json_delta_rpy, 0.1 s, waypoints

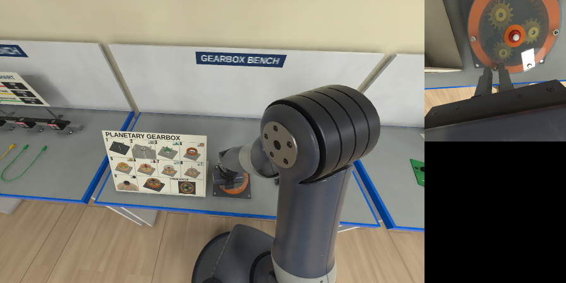R 271 274 78, 1 1 -100, 61 -79 0, 15. Base. Camera 5 191 751, 53 30 -80, 49 -87 0

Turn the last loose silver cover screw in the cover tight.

{"arm": {"position": {"x": -0.1, "y": 0.4, "z": -0.4}, "rotation": {"roll": -0.1, "pitch": 0.0, "yaw": 0.0}, "grip": 0.00}, "base": {"forward": -0.4, "left": 0.5, "turn_left": 0.0}}
